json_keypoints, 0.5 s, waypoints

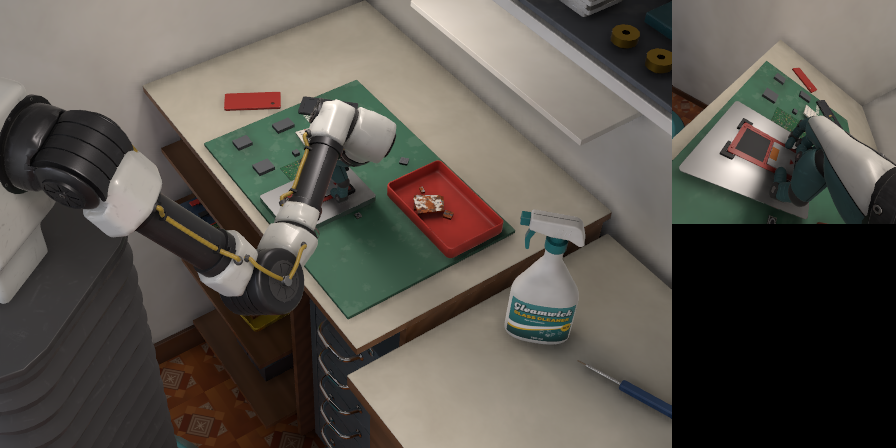R 461 -332 915, -4 1 -100, 65 76 -2, 18, tips 17 24 107, 17 69 108, 7 45 63, -10 43 56, -22 42 51. Base. Camera -716 -800 2172, 64 25 -73, 35 -94 -1
{"arm": {"points": [465.7, -333.2, 1034.6, 448.3, -346.1, 915.0, 473.4, -317.0, 914.4], "thumb": [16.6, 23.7, 106.7], "index": [17.1, 69.2, 107.5], "middle": [6.6, 45.1, 62.8], "ring": [-10.4, 42.7, 56.0], "little": [-21.7, 42.1, 50.9]}, "base": [0.0, 0.0, 0.000]}

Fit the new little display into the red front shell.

{"arm": {"points": [465.3, -333.5, 1034.7, 446.7, -348.3, 915.1, 474.8, -315.8, 914.5], "thumb": [16.6, 21.2, 106.7], "index": [17.0, 71.8, 107.6], "ring": [-10.6, 42.9, 55.6], "little": [-21.0, 41.3, 51.5]}, "base": [-0.1, -0.1, 0.000]}
